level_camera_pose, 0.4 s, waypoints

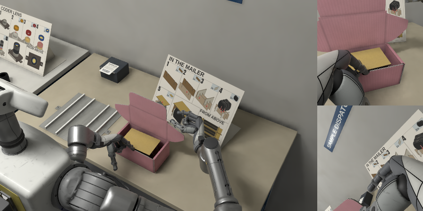R 60 999 996, -84 0 55, 55 -2 84, 20, tips 14 25 134, 16 76 135, 7 48 81, -11 44 71. L -156 1163 929, 44 86 -26, -49 -1 -87, 71, tips 9 8 134, 16 -111 135, 7 -47 80, -11 -43 71. Base. Camera 1257, -1 68 73, 100 1 0
R515750499416500555555498584020t500500500i500500500m500500500r500500500 L461791482544586474451499413071t500500500i500500500m500500500r500500500 B500500500

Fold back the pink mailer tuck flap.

L462791484544586474451499413071
